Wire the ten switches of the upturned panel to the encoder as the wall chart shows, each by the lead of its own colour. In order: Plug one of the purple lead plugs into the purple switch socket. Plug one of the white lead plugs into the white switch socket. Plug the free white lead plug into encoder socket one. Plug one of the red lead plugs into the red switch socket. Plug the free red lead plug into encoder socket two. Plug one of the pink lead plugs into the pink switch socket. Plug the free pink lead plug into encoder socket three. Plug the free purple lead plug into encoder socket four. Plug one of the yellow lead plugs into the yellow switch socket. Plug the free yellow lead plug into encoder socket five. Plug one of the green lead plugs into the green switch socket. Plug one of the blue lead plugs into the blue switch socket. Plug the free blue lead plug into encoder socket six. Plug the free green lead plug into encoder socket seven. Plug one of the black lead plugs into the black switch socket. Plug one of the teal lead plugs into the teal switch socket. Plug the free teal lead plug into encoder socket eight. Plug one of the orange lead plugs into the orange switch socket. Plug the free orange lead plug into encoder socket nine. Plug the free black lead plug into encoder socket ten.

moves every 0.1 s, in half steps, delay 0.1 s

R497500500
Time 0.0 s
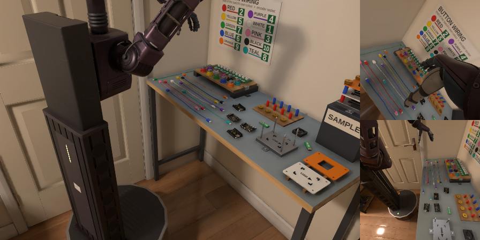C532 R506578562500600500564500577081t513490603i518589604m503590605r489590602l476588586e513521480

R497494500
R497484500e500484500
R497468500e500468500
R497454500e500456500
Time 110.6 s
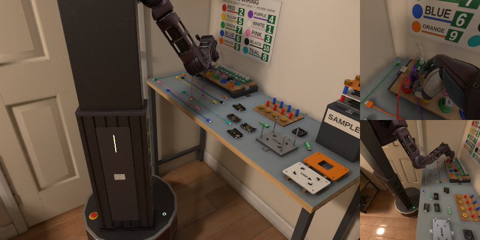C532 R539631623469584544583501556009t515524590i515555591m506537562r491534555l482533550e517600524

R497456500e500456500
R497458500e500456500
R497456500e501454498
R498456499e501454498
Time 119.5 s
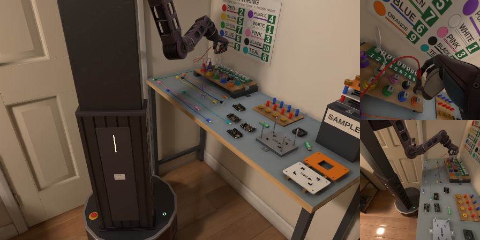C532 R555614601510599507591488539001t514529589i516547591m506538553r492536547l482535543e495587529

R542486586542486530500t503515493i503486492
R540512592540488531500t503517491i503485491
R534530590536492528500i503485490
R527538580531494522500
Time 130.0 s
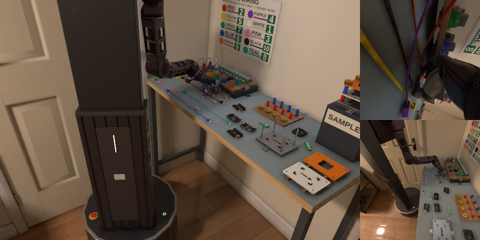C532 R545661570530564430592501540011t514523591i514557591m505536562r491533556l482533550e475610538

R504498501503542500500e502488573
R502498501503540500500e500484576
R502498501503538500500e506482571
R500498500503534500500e511480561
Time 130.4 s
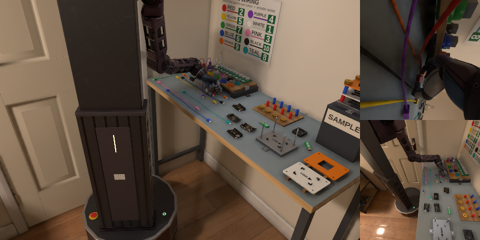C532 R546661570512566426599499516011t514523591i514557591m505536562r491533556l482533550e476608550

R500502500502522501500
R500504500e505492521
R498504499500502500500e500498510
hold
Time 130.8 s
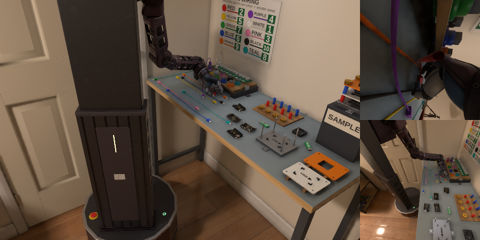C532 R546661570500567426600500499011t514523591i514557591m505536562r491533556l482533550e477605558

hold
Rt501504500i501495500
hold
hold
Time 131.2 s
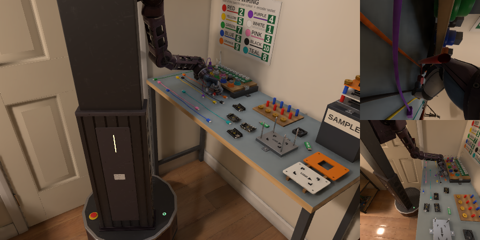C532 R546662570500567426600500499010t514523590i514556592m505536562r491533556l482533550e477605559

Ri500495500
Rt500502500i500495500
Ri500495500
Rt500497500i501495500
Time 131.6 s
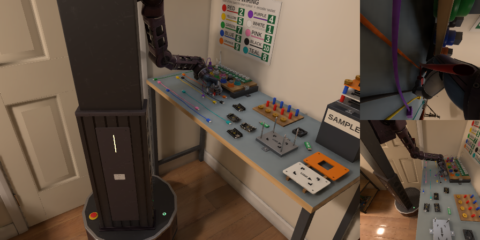C532 R546661570500567426600500499004t514527590i515551592m505536562r491533556l482533550e477605559

Ri501494500
hold
Ri500494499
Ri500494499
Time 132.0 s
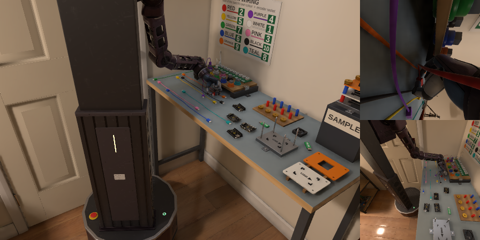C532 R546661570500567426600500499005t514524590i516547592m505536562r491533556l482533550e477605559

Ri501495499
Rt500501500i500499499
Rt501508497i502493495m500500499r500500499l500500499
Rt502515493i503487491m500500497r500500497l501500498
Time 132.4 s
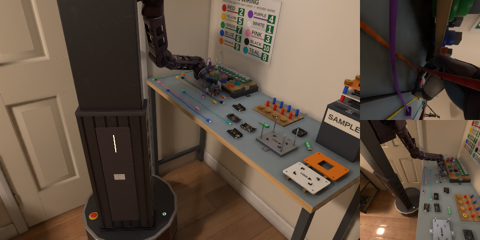C532 R546661570500567426600500499004t514524591i516544592m505536562r491533556l482533550e477605559

Rt502519490i503483487
Rm501500497l501501498
R498502499t503519490i503483487m501500497r500500498l501500498
Rt504519490r500500498
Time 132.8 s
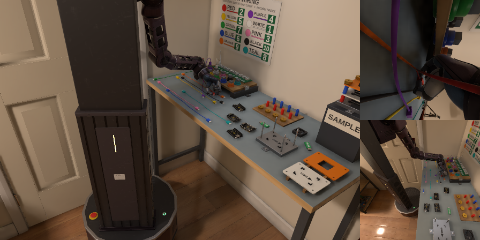C532 R546661570500567426600500499001t513526590i516543591m505536559r492533553l482533548e477605559

Rm500500497r500500498l500500498
hold
Rt504519489i504482486m500500497r500500498l500500498
R500500497499496502500
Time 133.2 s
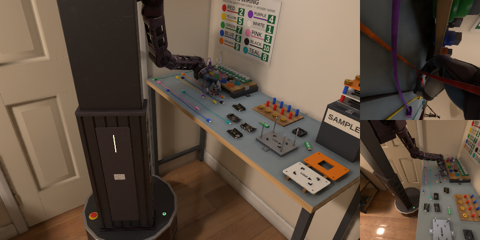C532 R546661570500567426600500499000t513527590i516543592m506536555r492533551l482533545e477605559

R501498496498492506500
R501496491496486512500t504520489m500501499r500501498l500501499
R504494488497480518500e498510472
R504494488497474522500t504516492i503485489m500501499l500501499e499512463
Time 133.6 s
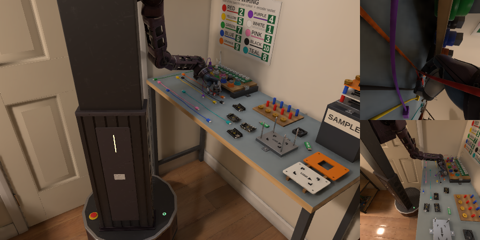C532 R546661569501566425600506506000t512527591i516543592m506537553r492534549l482534544e476606557

R504496488495470524500t503511495i502489493r500501499l500501499e500510466
R503500490495472524500t503510495
R504502491496478519500
R502502494496486512500t503509496i502492494m500500501
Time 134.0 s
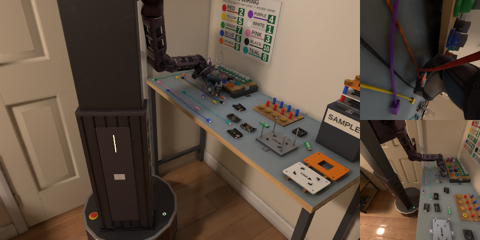C532 R547660567505564423594522525001t512527591i516543592m506538553r492535548l482535543e475608551

R501502496499492504500t502504498i500500497m500499504r500500502l500500501
Rt502498499i499510499m500498505r500499504l501498505
Rt502496501i499513500m500499506r499501506l500499504
Rt501495501i498514500r500499506l500499503
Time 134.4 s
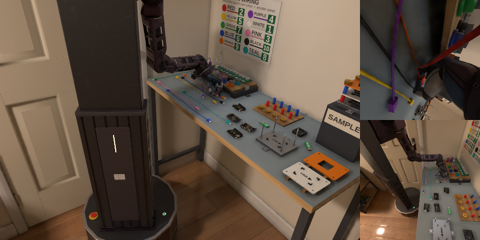C532 R548661566507564423592525529003t514526590i516547590m506536557r492534550l482534545e475608549

Ri498511501m499501505l500500501
Rt500499500i499509501l500500501
Rt500500499r500500501l500500501
R500496500t500501499m500500501l500500501
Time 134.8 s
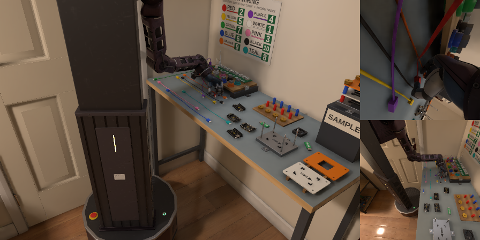C532 R548661566507564423592525529013t514522591i514558591m505537562r492533555l482533548e475608549

R500490500l501499502e505502496
R498484499501500496500e504504483
R496478499502500487500i500500501l500500501e501506471
R494478498505500476500i500496500l500500501e499508460
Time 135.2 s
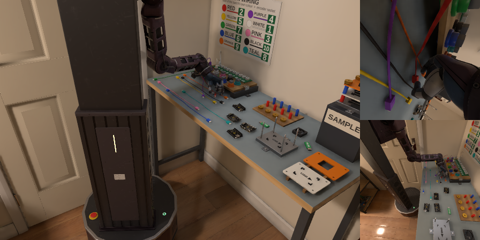C532 R548658566508564424593523530014t514523590i514561592m505537563r492534556l482533549e476609547

R494482498507498473500i500495500e498508457
R497488498507498473500e502506460
R497494498506498477500e504502471
R498498499503498485500
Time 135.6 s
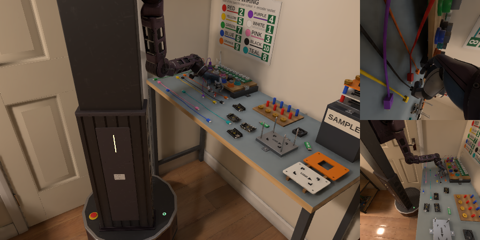C532 R548655566521565427595505531011t514523590i514557592m505537563r492534556l482533550e475610539

hold
R497500500500500497500
hold
hold
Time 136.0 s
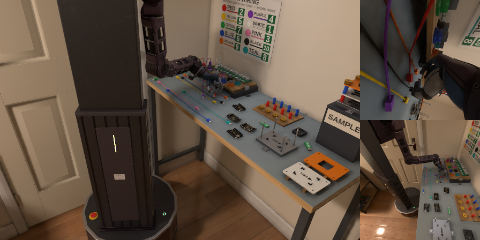C532 R548655566524564427595500532011t514523590i514557592m505537563r492534556l482533550e475610537

hold
hold
hold
hold
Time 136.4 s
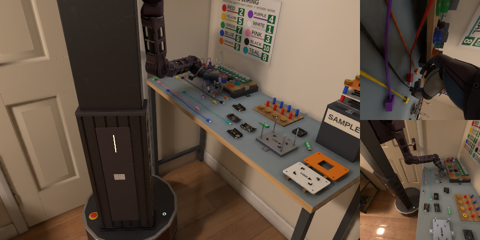C532 R548655566524564427595500532011t514523590i514557592m505537563r492534556l482533550e475610537

hold
hold
hold
hold
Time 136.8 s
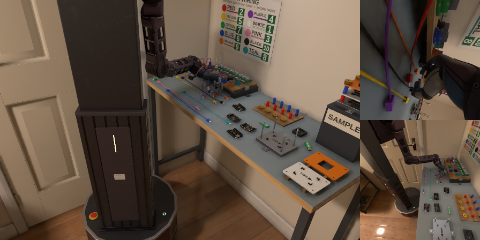C532 R548655566524564427595500532011t514523590i514557592m505537563r492534556l482533550e475610537

hold
hold
hold
hold
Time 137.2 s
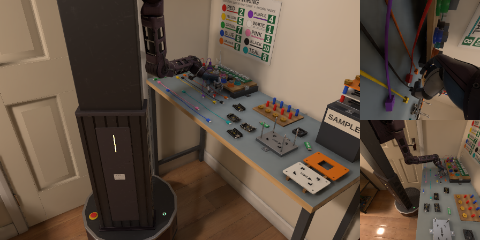C532 R548655566524564427595500532011t514523590i514557592m505537563r492534556l482533550e475610537

hold
hold
hold
hold
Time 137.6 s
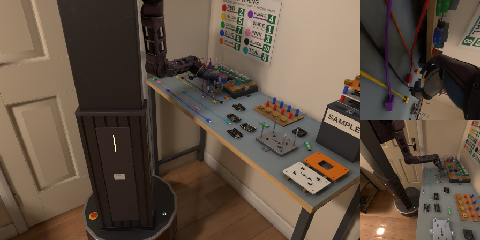C532 R548655566524564427595500532011t514523590i514557592m505537563r492534556l482533550e475610537

R497498500500510500500
R497498500500520500500
R497498500500530500500e498494555
R496498502500536500500e488488575
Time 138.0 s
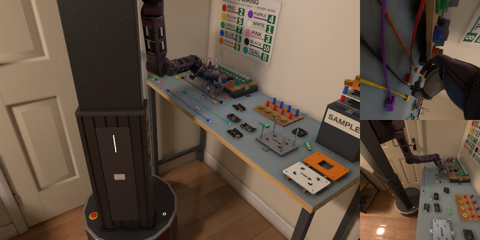C532 R547655566518564425597500523011t514523590i514557592m505537563r492534556l482533550e476610540

R492500501500538500500e489482585
R492500501500536500500e494476581
R494498501500528500500e501480562
R496498502500520500500
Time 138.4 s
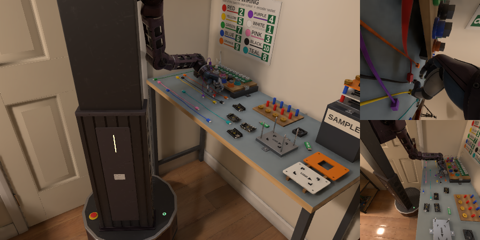C532 R546655566498565424600500498011t514523590i514557592m505537563r492534556l482533550e474607555

Re505492521
hold
hold
hold
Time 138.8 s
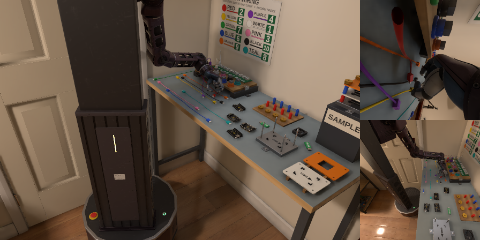C532 R545655566494564424600500492011t514523590i514557592m505537563r492534556l482533550e474604561

R497500498
R495508497498498499500
R493514495498496499500
R495518497
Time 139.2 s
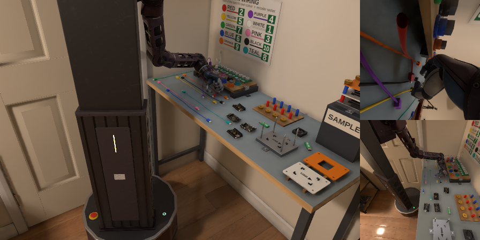C532 R545656566495564423600500493011t514523590i514557592m505537563r492534556l482533550e474605560

R496518499500498500500
R499516502
R500514500
R500510500
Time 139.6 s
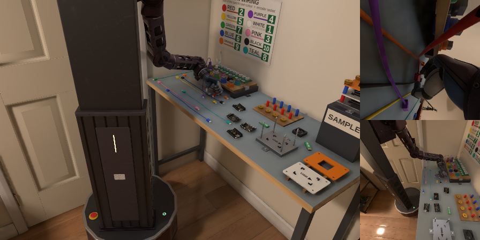C532 R545660565496564423600500494011t514523590i514557592m505537563r492534556l482533550e475605559

R497506500
R497502500
hold
Rt501503501i501495500
hold
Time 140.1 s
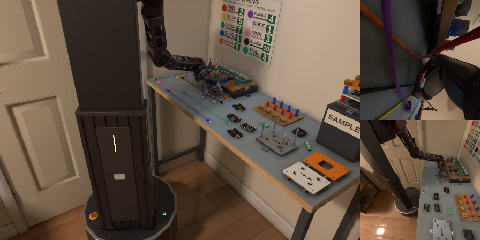C532 R545661565496564423600500494011t514523590i514557592m505537563r492534556l482533550e476605560

Rt501503500i501495500
Rt500503500i500495500
Ri500495500
Rt500503500i500495500
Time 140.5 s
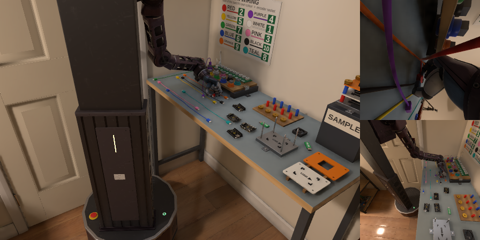C532 R545661566496564423600500494006t514525591i515551592m505537563r492534556l482533550e476605560

R498500499t501503500i501494500
Ri501494499
Rt501503498i501496497
Rt502511494i502489493m500500498r500500498l500500498
